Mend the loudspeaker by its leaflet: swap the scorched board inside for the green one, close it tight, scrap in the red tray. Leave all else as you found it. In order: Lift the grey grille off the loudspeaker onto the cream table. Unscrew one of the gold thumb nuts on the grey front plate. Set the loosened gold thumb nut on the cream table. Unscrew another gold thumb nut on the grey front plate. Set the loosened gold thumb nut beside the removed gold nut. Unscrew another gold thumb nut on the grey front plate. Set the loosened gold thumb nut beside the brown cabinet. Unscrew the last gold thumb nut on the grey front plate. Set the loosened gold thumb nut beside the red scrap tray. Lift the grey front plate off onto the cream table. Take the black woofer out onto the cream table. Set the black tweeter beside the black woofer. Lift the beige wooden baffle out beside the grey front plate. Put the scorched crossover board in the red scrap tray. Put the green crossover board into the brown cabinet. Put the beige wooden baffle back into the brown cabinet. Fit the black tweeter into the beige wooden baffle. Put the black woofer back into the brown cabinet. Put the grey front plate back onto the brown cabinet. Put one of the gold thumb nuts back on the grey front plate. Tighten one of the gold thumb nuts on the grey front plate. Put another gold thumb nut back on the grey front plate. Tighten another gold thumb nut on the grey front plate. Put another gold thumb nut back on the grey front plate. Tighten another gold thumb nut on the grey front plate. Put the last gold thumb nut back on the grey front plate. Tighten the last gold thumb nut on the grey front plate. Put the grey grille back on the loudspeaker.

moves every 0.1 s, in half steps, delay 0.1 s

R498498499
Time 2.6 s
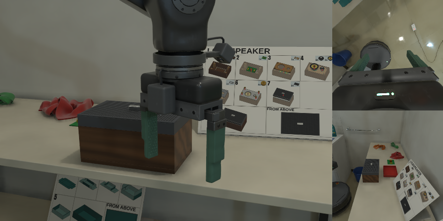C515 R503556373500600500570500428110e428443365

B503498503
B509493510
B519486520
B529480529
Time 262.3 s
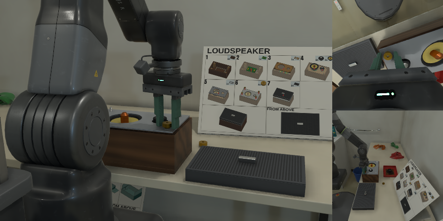C515 R499570464500600500415500553034e467441413

R500500500500500500466
hold
hold
hold
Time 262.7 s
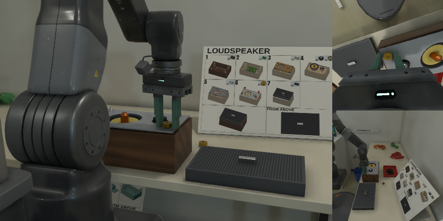C515 R499570464500600500415500552023e467441414

hold
hold
R499498497500546500500
R499498497500592500500
R499498497500610500500
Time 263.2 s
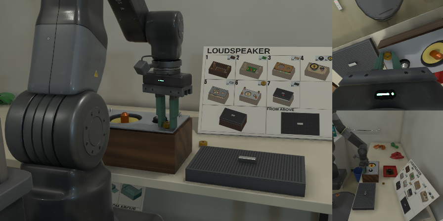C515 R499570464500600500429500570022e467441414

R499498497500610500500
R499498497500612500500
R499498497500612500500
R499498497500610500500
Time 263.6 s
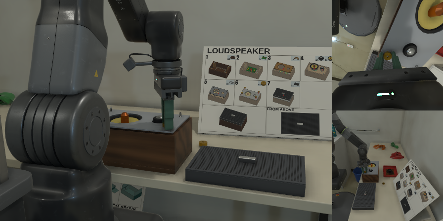C515 R499570464500600500514500599022e467441413

R499498497500610500500
R499498497500612500500
R501498498500612500500
R500498500500610500500
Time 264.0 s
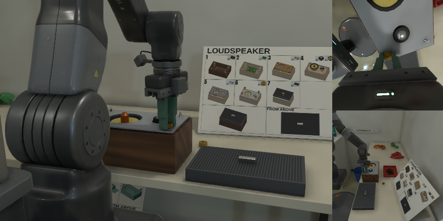C515 R499570464500600500576500565022e467441413

R500498500500610500500
R500498500500610500500
R500498500500612500500
R500498500500612500500
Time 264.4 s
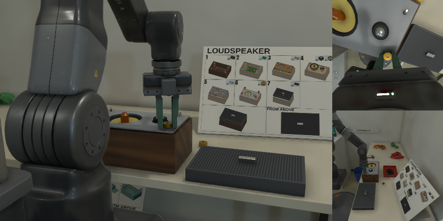C515 R499570464500600500599500490022e467441413

R500498500500610500500
R501498498500610500500
R501498498500612500500
R501498498500612500500
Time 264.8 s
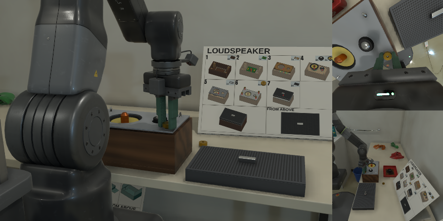C515 R499570464500600500560500420022e467441413

R501498498500610500500
R501498498500610500500
R501498498500612500500
R501498498500612500500
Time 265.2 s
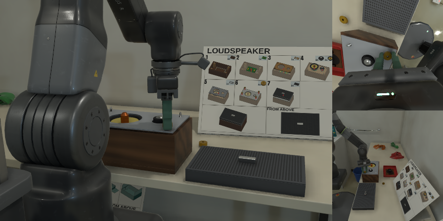C515 R499570464500600500482500402022e467441414

R501498498500610500500
R501498498500610500500
R501498498500612500500
R501498498500612500500
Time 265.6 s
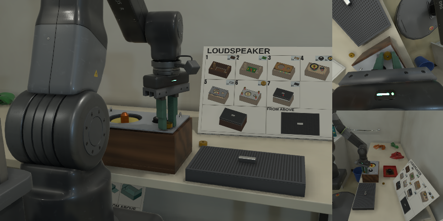C515 R499570464500600500416500446022e467441414

R501498498500604500515
R501498498500564500512
R501498498500524500500
hold
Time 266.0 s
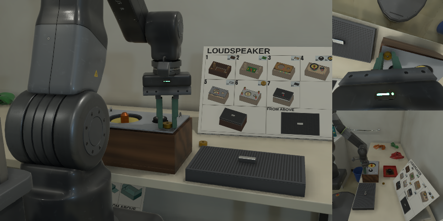C515 R499570464500600500400500503022e467441414

hold
R499498497
hold
hold
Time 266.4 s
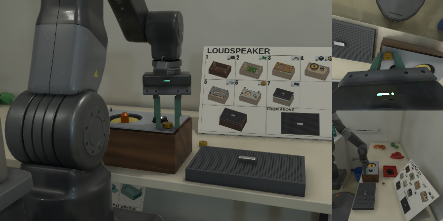C515 R499570464500600500400500504034e467441413

hold
R500500500500454500500
R500500500500408500500
R500498500500390500500
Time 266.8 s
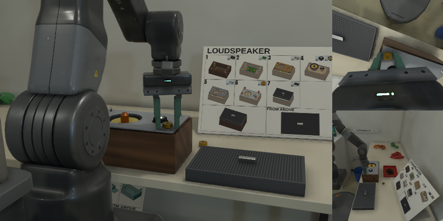C515 R499570464500600500408500461034e467441414

R501498498500390500500
R501498498500390500500
R499500497500390500500
R498500499500388500500
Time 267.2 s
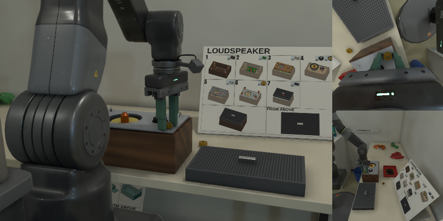C515 R499570464500600500465500406034e467441413

R500500500500388500500
R500500500500390500500
R501500498500390500500
R499498497500388500500
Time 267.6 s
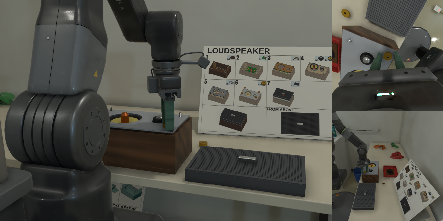C515 R499570464500600500536500407034e467441413

R498498499500388500500
R498500499500390500500
R500500500500390500500
R501498498500390500500
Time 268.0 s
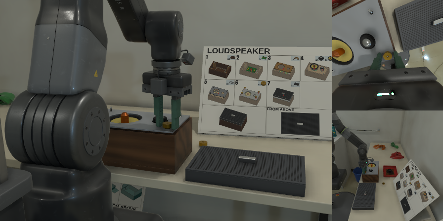C515 R499570464500600500596500473034e467441413

R501498498500390500500
R500500500500388500500
R500500500500388500500
R498500499501390498500
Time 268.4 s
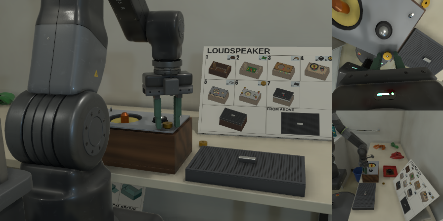C515 R499570464499600500590501543034e467441414

R499498497501390498500
R499498497500388500500
R500500500500390500500
R500500500500390500500
